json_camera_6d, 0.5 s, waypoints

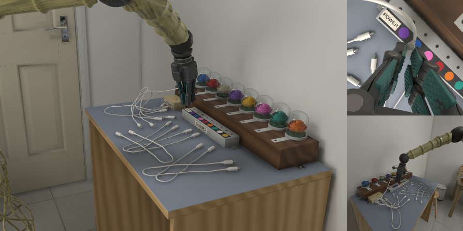R 54 -63 1539, 13 85 51, 79 23 -57, 11. Base. Camera 591, 1 -94 -35
{"arm": {"position": [0.054, -0.063, 1.539], "rotation": [0.604, -0.478, 0.638, 0.787, 0.227, -0.574], "gripper": 0.011}, "base": [0.000, 0.000, 0.000]}

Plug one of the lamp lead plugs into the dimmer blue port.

{"arm": {"position": [0.084, -0.049, 1.555], "rotation": [0.838, -0.484, 0.251, 0.438, 0.322, -0.840], "gripper": 0.000}, "base": [0.000, 0.000, 0.000]}
